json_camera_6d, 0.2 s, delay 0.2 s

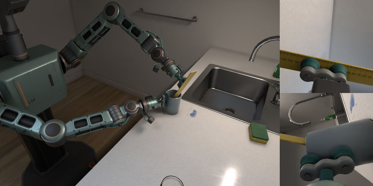R 132 35 959, 93 -22 30, 0 81 58, 0. L 200 -36 858, 56 76 -34, 20 -51 -83, 0. Camera 672, 0 -81 -58
{"right": {"position": [0.132, 0.035, 0.959], "rotation": [0.366, 0.544, -0.755, 0.002, 0.811, 0.585], "gripper": 0.000}, "left": {"position": [0.200, -0.036, 0.858], "rotation": [0.807, -0.395, 0.439, 0.201, -0.515, -0.833], "gripper": 0.000}}

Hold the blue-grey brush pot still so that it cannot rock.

{"right": {"position": [0.133, 0.036, 0.959], "rotation": [0.363, 0.545, -0.756, 0.008, 0.809, 0.588], "gripper": 0.000}, "left": {"position": [0.201, -0.034, 0.858], "rotation": [0.803, -0.401, 0.441, 0.201, -0.514, -0.834], "gripper": 0.000}}
